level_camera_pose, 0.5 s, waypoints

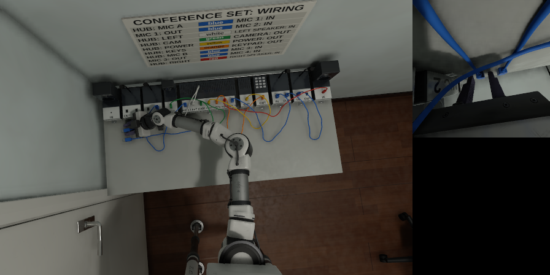R -368 1302 210, -80 58 -15, 19 0 -98, 31. Base. Camera 1319, 0 99 13, 100 0 0
R408826302420558485519500402031 B500500500

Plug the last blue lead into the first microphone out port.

R408824302420558485519500402000
